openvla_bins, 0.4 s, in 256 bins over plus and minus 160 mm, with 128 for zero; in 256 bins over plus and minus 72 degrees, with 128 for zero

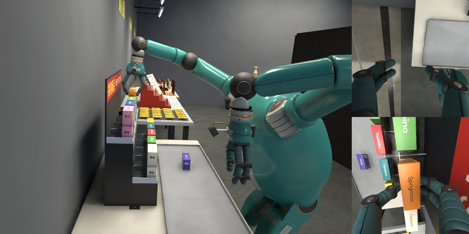R -215 -123 1388, -16 97 20, -98 -14 -13, 32, tips 0 -25 145, 12 23 147, -12 24 147. L 160 150 762, -6 98 21, -11 -22 97, 62, tips 0 40 145, 12 -39 146, -12 -39 146. Base. Camera 1293, 6 -97 -21

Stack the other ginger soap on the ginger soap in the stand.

127 140 128 129 128 128 34 128 126 129 128 130 129 128 129 128 128 128 128 128 128 128 125 128 128 128 128 128 128 128 128 128 128 128 128
